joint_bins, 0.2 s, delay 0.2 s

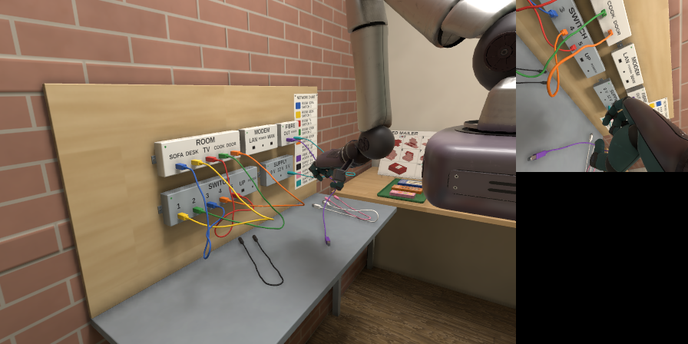R joints 23 55 -3 131 3 -68 -28, 447 -204 1030, 25 -49 -83, 95 -6 31, 14, tips 17 26 106, 17 67 108, 7 43 74, -10 40 66, -21 39 60. Torso joints 908. Base. Camera 80 568 1278, 61 -76 -24, -79 -62 -4

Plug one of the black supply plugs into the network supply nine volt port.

126 137 119 117 106 129 119 37 128 128 128 128 128 128 128 128 128 128 128 128 128 128 128 128 128 128 128
